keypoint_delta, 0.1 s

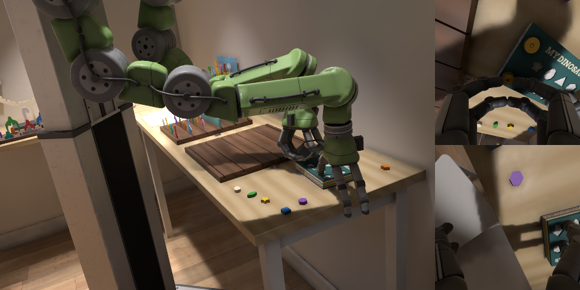R 218 454 816, 1 100 5, -5 -5 100, 126, tips 19 -94 133, 18 94 133, -18 95 133, -18 -94 134. L 162 435 1001, -9 99 -10, 72 -1 -69, 13, tips 18 15 132, 18 -14 132, -18 -7 131, -18 7 131. Base. Camera 454, -5 34 94, 99 16 0

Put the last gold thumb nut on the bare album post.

R497510505499493487498507488t500500500i500487508m500492505r500500500 L501502499497499504503499497t500503497i500504494m500489500r500511500 B500500500
